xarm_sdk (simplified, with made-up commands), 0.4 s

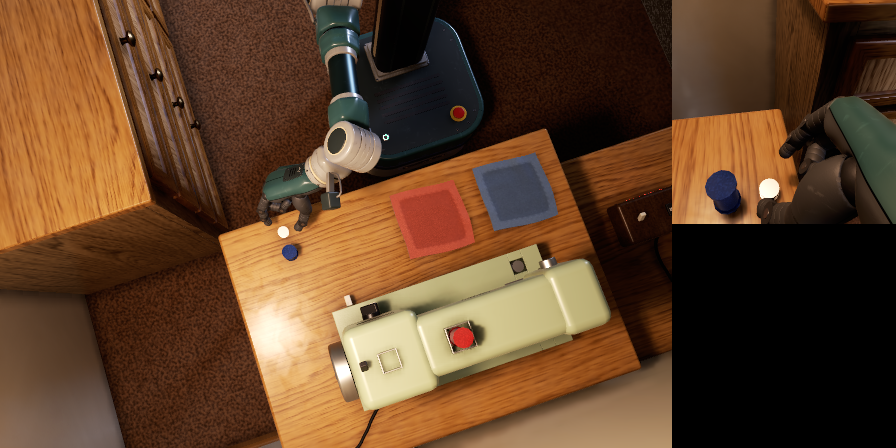R 367 -439 54, 47 -27 -84, -47 -88 2, 25, tips 15 19 125, 15 75 126, 6 44 74, -10 40 66, -21 39 59. Camera 552 -387 1120, -14 4 -99, 32 95 -1
arm.set_servo_cartesian([366.7, -438.8, 53.7, 178.8, -33.0, -27.4])
arm.set_gripper_position(223)
arm.move_thumb(15.0, 18.9, 124.6)
arm.move_index(14.8, 74.7, 125.6)
arm.move_middle(6.2, 43.5, 73.7)
arm.move_ring(-9.6, 40.1, 65.8)
arm.move_little(-21.1, 39.2, 59.5)

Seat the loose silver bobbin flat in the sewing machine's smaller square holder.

arm.set_servo_cartesian([365.9, -442.0, 26.1, 178.8, -32.9, -27.3])
arm.set_gripper_position(222)
arm.move_thumb(14.8, 18.5, 124.4)
arm.move_index(14.6, 74.5, 125.6)
arm.move_middle(6.2, 43.6, 74.0)
arm.move_ring(-9.7, 40.6, 65.3)
arm.move_little(-20.9, 39.1, 59.4)
